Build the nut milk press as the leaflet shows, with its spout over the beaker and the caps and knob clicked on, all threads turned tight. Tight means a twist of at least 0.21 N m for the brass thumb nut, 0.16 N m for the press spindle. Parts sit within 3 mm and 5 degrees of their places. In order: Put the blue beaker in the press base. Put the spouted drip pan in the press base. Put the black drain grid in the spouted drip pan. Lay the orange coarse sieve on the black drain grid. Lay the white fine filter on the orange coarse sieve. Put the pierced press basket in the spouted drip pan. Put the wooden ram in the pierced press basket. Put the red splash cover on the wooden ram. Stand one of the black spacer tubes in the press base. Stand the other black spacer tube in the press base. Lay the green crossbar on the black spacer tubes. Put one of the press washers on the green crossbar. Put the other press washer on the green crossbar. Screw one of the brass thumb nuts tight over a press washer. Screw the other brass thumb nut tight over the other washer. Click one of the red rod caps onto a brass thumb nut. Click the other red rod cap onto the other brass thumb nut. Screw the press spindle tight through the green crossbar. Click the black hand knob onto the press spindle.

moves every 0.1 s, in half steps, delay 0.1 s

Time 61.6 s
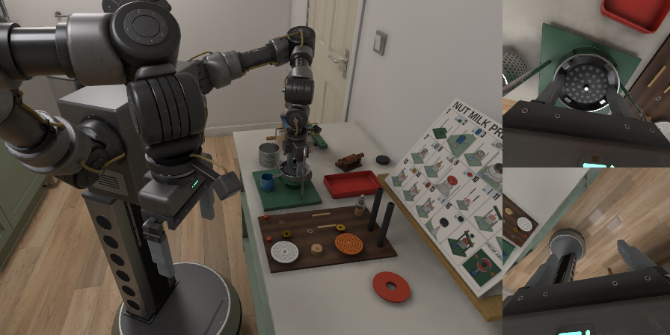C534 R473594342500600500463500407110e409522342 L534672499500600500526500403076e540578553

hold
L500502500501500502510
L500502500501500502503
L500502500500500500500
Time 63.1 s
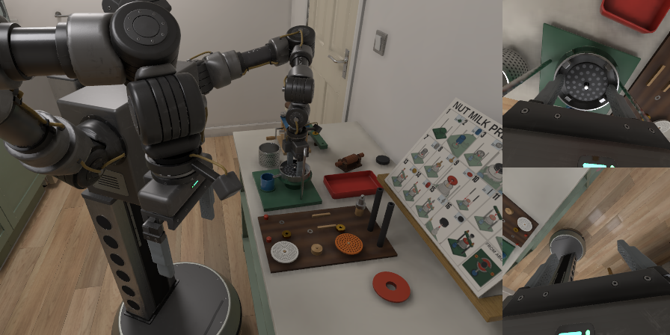C534 R473594342500600500463500407110e409522342 L534670498500600500526500403079e540576553

hold
L500500500500500500460
L500500500500500500460
L500500500500500500460
L500500500500500500460
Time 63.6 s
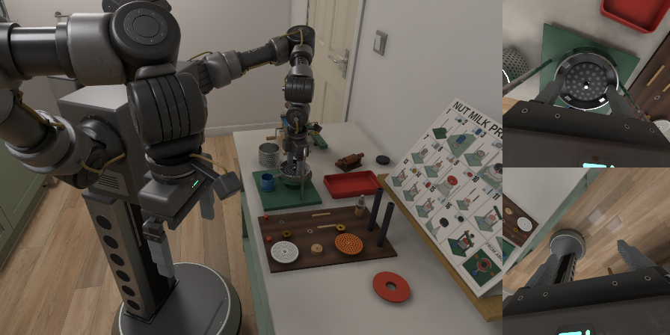C534 R473594342500600500463500407110e409522342 L534670498500600500526500403065e540576553

L500500500500500500460
L500500500500500500460
L498500501500500500469
Le499492498
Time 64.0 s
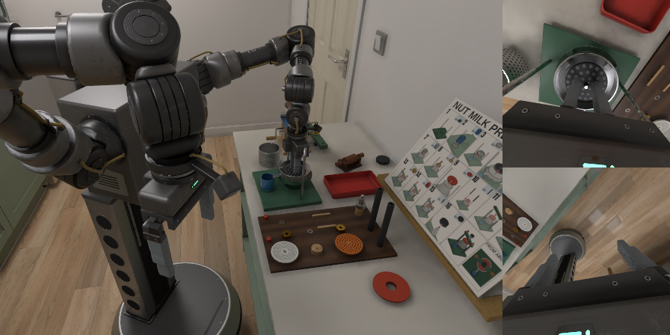C534 R473594342500600500463500407110e409522342 L534670498500600500526500403009e540576553

hold
hold
hold
hold
L500498500
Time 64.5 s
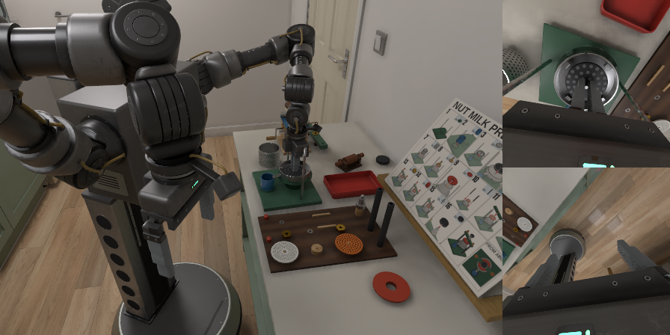C534 R473594341500600500463500407110e409522342 L534670498500600500526500403007e540575553

L500496500500502500500
L500494500500512500500
L500496500500522500500
L500498500500528500500
L500498500500530500500
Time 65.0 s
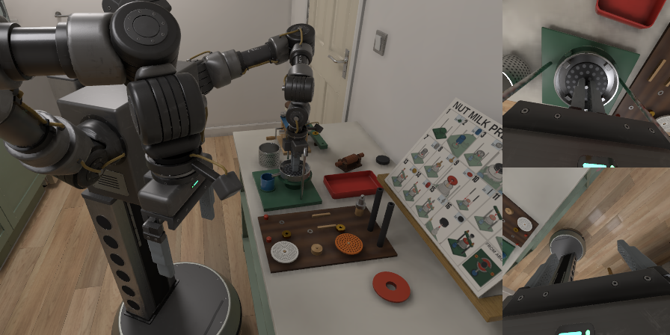C534 R473594342500600500463500407110e409522342 L534669498500600500517500401007e539575553

L500498500500524500500
L499500498500518500500
L499502498
L500504500
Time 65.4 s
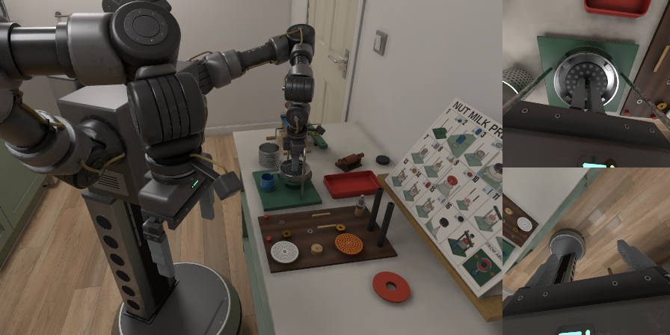C534 R473594342500600500463500407110e409522342 L534670498500600500502500400007e540575553

hold
hold
L500500500500500500517
hold
hold
